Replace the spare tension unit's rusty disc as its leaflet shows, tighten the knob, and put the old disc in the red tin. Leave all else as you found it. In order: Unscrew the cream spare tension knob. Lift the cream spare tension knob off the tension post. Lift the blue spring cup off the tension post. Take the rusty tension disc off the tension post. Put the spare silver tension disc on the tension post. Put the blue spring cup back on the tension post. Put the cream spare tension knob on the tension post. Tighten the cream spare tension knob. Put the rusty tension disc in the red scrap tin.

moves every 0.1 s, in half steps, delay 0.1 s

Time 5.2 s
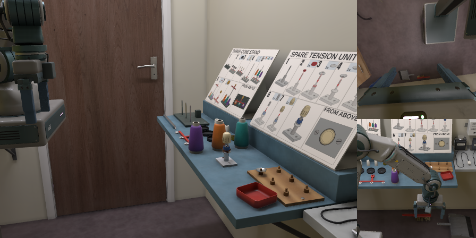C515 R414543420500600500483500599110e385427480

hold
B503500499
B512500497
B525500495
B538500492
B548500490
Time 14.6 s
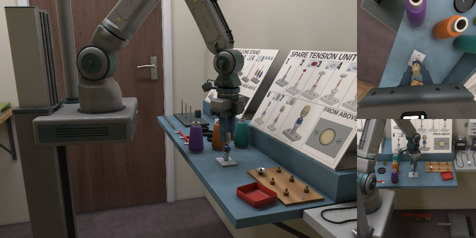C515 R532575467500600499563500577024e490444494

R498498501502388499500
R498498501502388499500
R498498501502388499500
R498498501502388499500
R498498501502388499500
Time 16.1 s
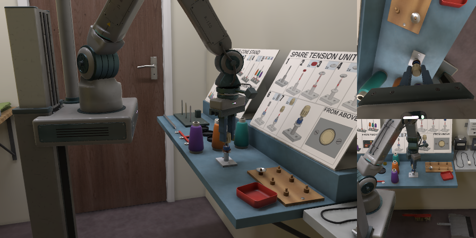C515 R532575467500600500432500427024e479446465

R500498500500434500500
hold
R500498500500496500500
hold
hold
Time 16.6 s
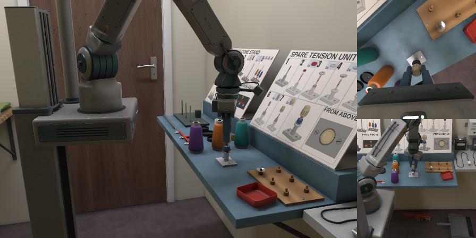C515 R532575467500600500476500403024e477448459

R500498500500502500514
hold
hold
hold
R500500500500506500500
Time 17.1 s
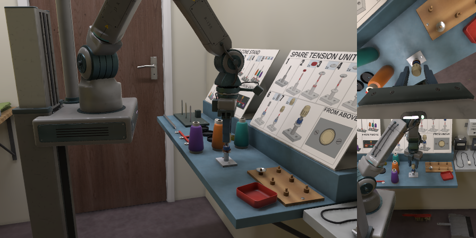C515 R532574467500600500475500403038e477448460

R498500501500544500500
R498500501500586500500
R501500502500608500500
R500500500501612502500
R500500500500612500500
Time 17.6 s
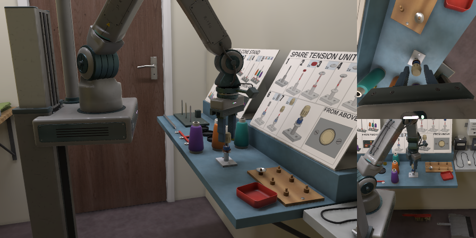C515 R532575467500600500424500435038e478446465

R500500500500612500500
R500498500500612500500
R500500500501612502500
R500500500501612502500
R500500500498612501500
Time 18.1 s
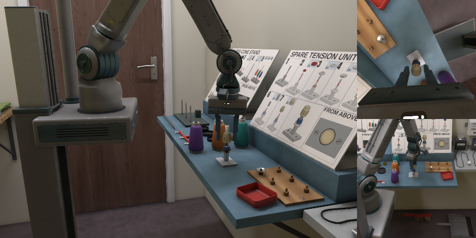C515 R532575467500600501405500532038e482444475

R500500500498612501500
R501500502500612500500
R500500500500612500500
R498500501501612502500
R500500500501612502500
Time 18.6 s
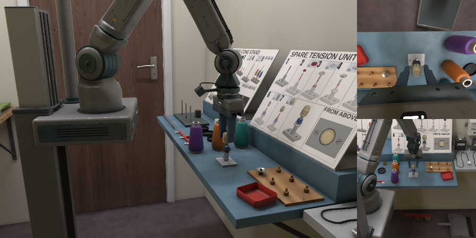C515 R532575467500600500478500598038e486443485

R500500500500612500500
R500500500498612501500
R500500500499612503500
R500500500501612502500
R500500500500612500500
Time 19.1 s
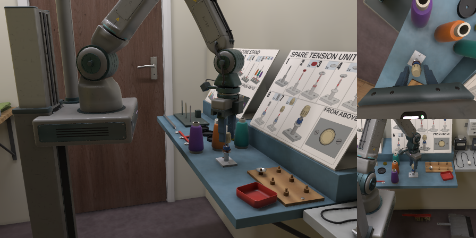C515 R532574467500600500572500569038e489444495

R498500501500612500500
R501500502500612500500
R500500500500612500500
R500500500498610501500
R500500500499610503500
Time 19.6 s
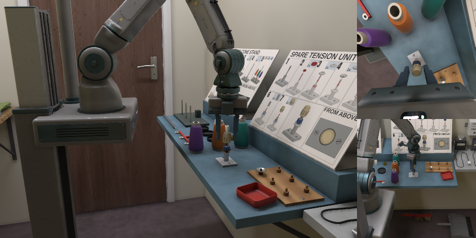C515 R532574467500600500597500474038e493446504

R500500500500612500500
R500502500500612500500e519522546
R500500500500612500500
R503500501500612500500
R500500500500612500500
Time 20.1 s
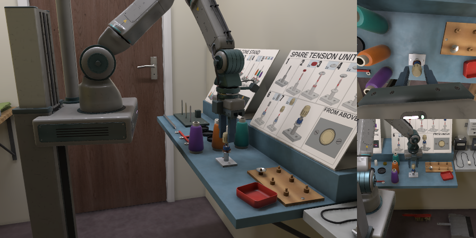C515 R532574467500600500528500404038e498452516

R499500498499612503500
R500500500499604503500
R500502500500566500500
R498500501500526500500
hold
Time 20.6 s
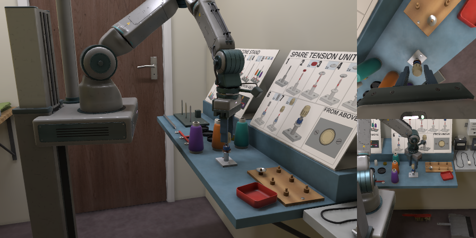C515 R532575467500600500450500413038e501458525

R500500500500500500462
hold
hold
hold
hold
hold
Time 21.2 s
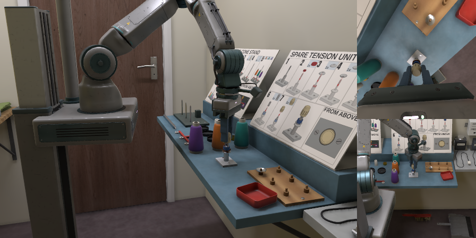C515 R532574467500600500450500414025e501458526

R501500502500454500500
R501500502500408500500
R501500502500388500500
R501500502502386499500
R501500502502386499500
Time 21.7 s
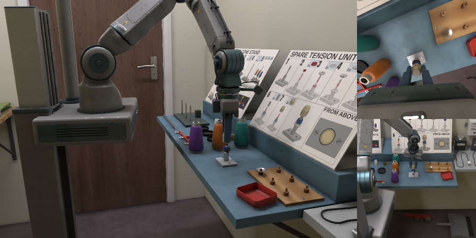C515 R532574467500600500509500400025e499454520

R501500502502386499500
R501500502502386499500
R501500502502386499500
R502500504502386499500
R500500504502388499500
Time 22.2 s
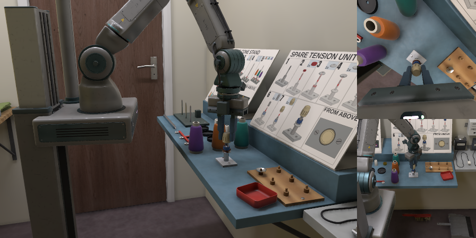C515 R532574467500600499590500457025e495448509

R500500504502388499500
R500500504502386499500
R499500503503386501500
R497500503503388501500
R497500503503388501500
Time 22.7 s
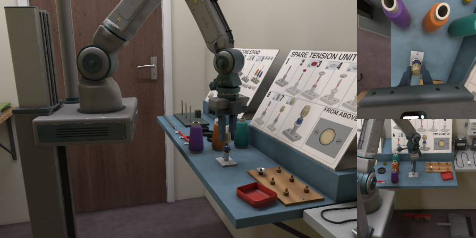C515 R533574467500600499584500554025e491445499

R497500503503386501500
R497500503503386501500
R497500503503388501500
R497500503503388501500
R496500502503386501500
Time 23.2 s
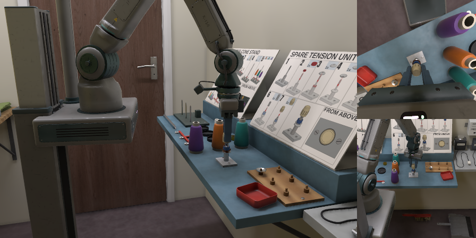C515 R533574467501600499497501600025e487443489

R496500502501386502500
R496500502501388502500e489502468
R496500502501388502500
R498500501501388502500
R498500501501388502500
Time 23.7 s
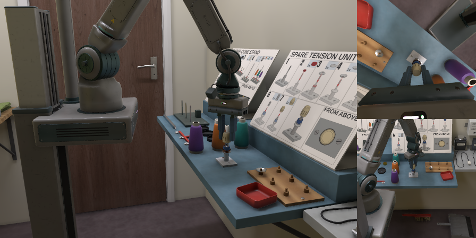C515 R533574467501600500413501549025e484443479

R497500499501388502500
R497498499501388502500
R497498499501388502500
R497496499500388500500
R500496500500388500500
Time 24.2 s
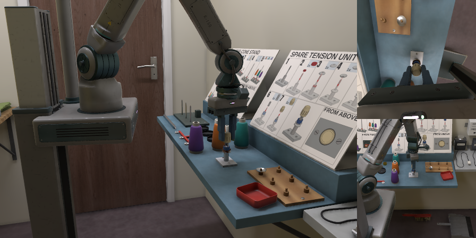C515 R532574467500600500413500451025e480445469

R500494500500388500500
R500494500500396500500
R500494500500432500500
hold
hold
